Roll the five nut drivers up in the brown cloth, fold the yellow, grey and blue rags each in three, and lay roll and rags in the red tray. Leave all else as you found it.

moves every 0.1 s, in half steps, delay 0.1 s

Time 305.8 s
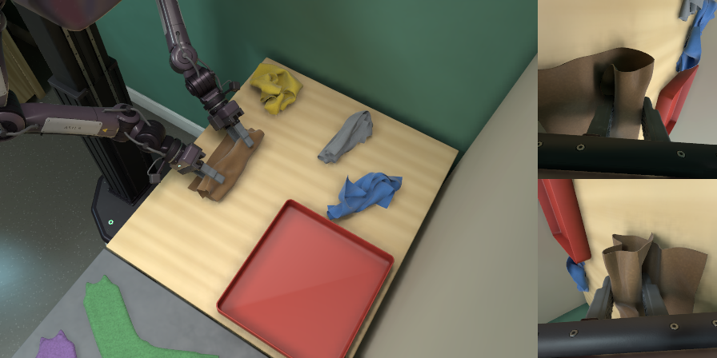C561 R474783405578556472452582531030e366699398 L492782433559557442549418469030e430696529

hold
R500500500500502500508 L500500500500500500497
R500498500 L500502500500500500496
R500498500502500502500 L500502502500500500508
L498504502500500500508
hold
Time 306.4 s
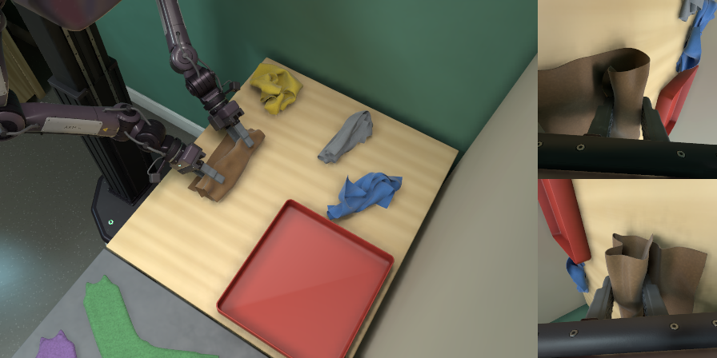C561 R474783405577557472451581531029e366699398 L492783433559557442549418469028e430696529

R500498500 L498502500500500502500
R502498500
R504498498502500502500
R504498498
R506498496
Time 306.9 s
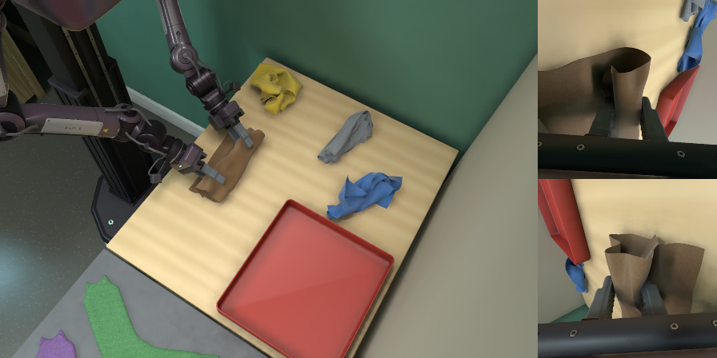C561 R474782405576558472450581532029e366699398 L492783433558557442549419469027e430696529

R506498496
R508498494
R510498494
R510498494
R510498494500502498500
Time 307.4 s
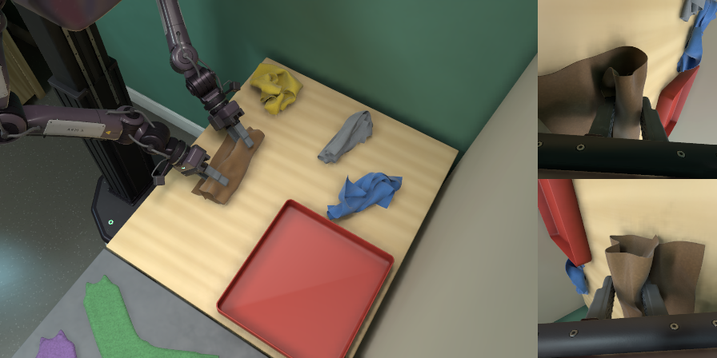C561 R477782403576558472450581532030e367699397 L492783433558557442549419469027e430696529

R508498494
R506498496
hold
hold
hold
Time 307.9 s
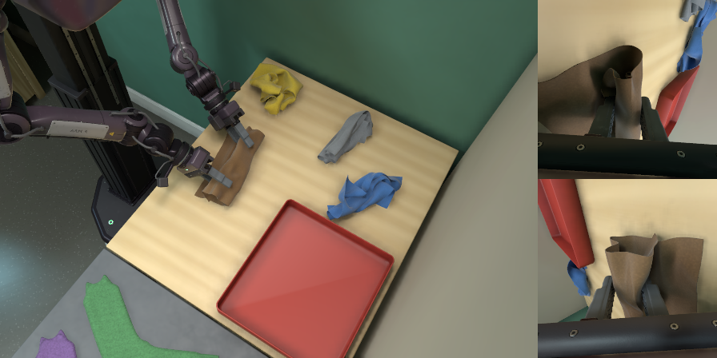C561 R479782402577558472451581532030e369699397 L492783433558557442549419469028e430696529

R494498502 L498504502
R490498506
R488498508500500500500
R486498510 L498504502502500500500
R484498510
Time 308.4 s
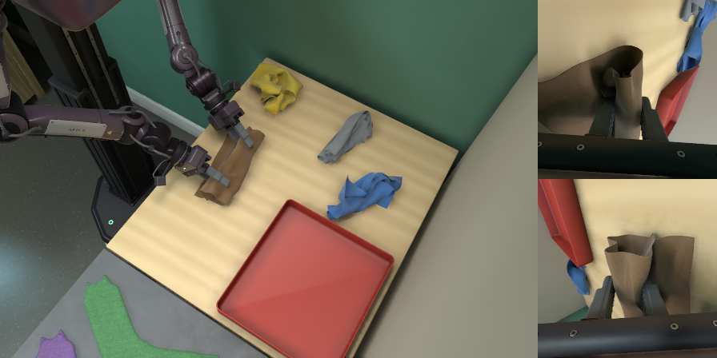C561 R477782403576558472451581532030e368699397 L492783433558557442549419469027e430696529

R486500510 L498506502502502502500
R490500508
R492500506 L498506502502500500500
R494500504
R496502504
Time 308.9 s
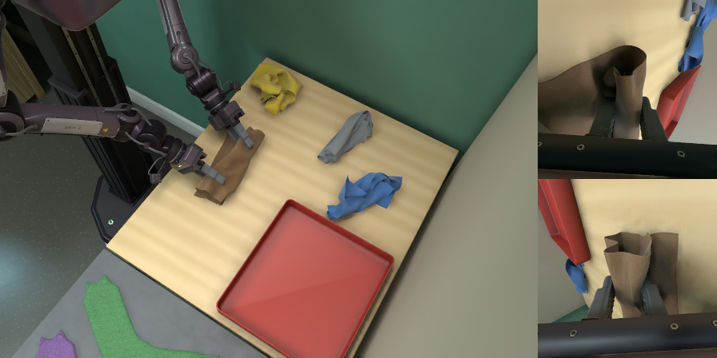C561 R474782405577558472451581532029e366699398 L492783433558558443549419468027e430696529

R498504502
hold
hold
R500502502502498502510 L498504502502500504503
R500502502502498504505 L500504502502500504506
R502500500504500506500 L500502500504500506500
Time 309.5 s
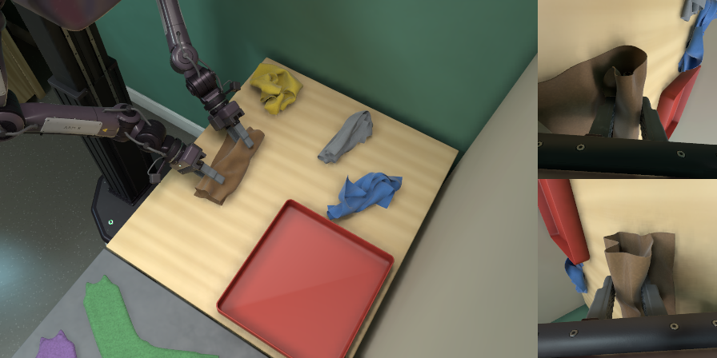C561 R474783405577558472450581532028e366699398 L492783433558558443550419468027e430696529

R502500500504500508509 L502500500506500508512
R500506500506500510500 L504500498506500508500
R504502498506500508510 L500504502506500510506
R504500496506500508500 L502504500506500510500
R502506498506498512507 L502506500506500510507
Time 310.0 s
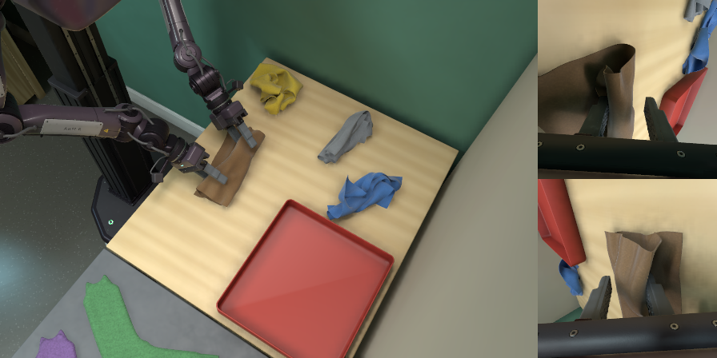C561 R475782405573563474446576535042e366698396 L493782433554564445554424465042e431696529

R504506498506500512500 L504506498508500512500
R502508498508500514507 L504508498510500514506
R504508496512500518500 L504508498510500516500
R502510496514500520507 L504510498512500518507
R504510496512500520500 L506508498514500520500
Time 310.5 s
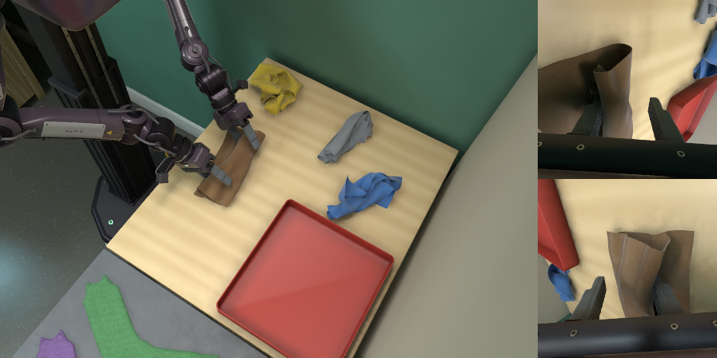C561 R476782404565573479437567540053e366698394 L494782432547573450562433460051e433697528

R502512496512500520506 L504510498514500520506
R504510496512500518500 L504510498512500518500
R502510496510500516504 L504510498510500518504
R502508496508500514500 L504510498508500514500
R502508498506500510500 L502508500506500510500
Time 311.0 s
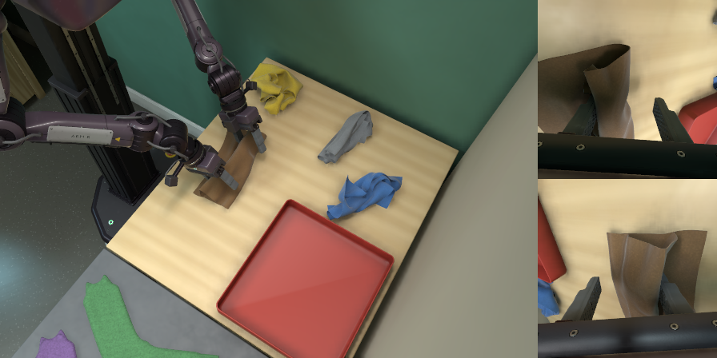C561 R478782403552585487427551546065e370699393 L496782431533585459572449454063e437698524

hold
hold
R498504498500500500500
hold
hold
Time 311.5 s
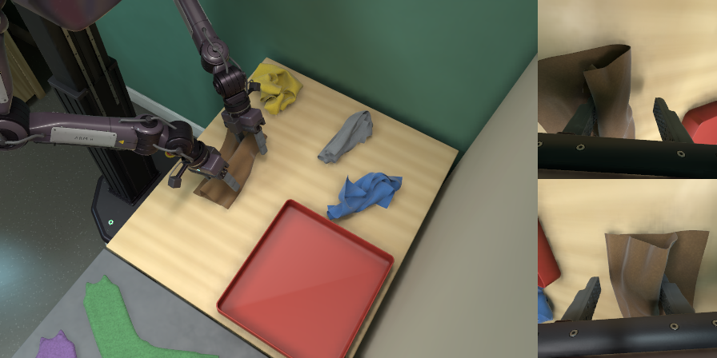C561 R479783403548587490425546547065e371699393 L497783430529587461575454452064e438699523

R494504500500500500500 L496504504500500500500
R490502504502500502500 L492502506502500502500
R484498506504500504500 L486498510504500504500
R480488508504500508493 L482490514506500508494
R478474506506502510500 L482474516508500510500
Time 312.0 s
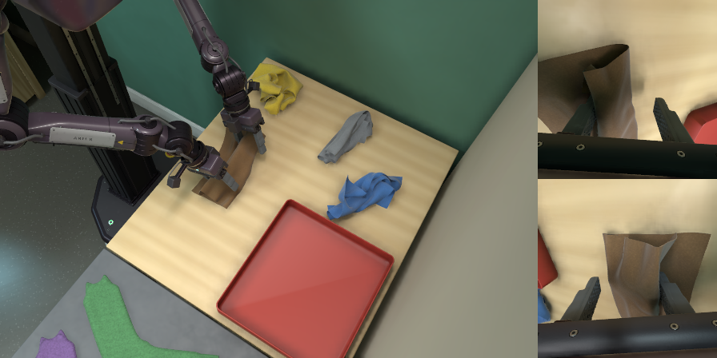C561 R477783403546588492424544548066e370699393 L495783431528589463576456452064e437699524

R478464504508502514488 L484462518510498512489
R480470502508500516500 L482468520510498514500
R482478500506498516488 L482478522510498514489
R482490496506494518500 L482490524514494516500
R480498494508492522493 L480496526516490518494
